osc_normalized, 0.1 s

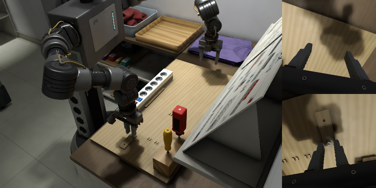R 445 -336 817, 0 0 -100, -99 14 0, 22. L 604 242 875, 0 0 -100, 100 -5 0, 72. Base. Camera 892 -964 1659, -40 66 -64, 88 47 -7

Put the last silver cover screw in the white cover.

[0.000, 0.002, -0.015, 0.000, 0.000, 0.000, 0.60, 0.000, 0.000, 0.000, 0.000, 0.000, 0.000, -0.32, 0.000, 0.000, 0.000]
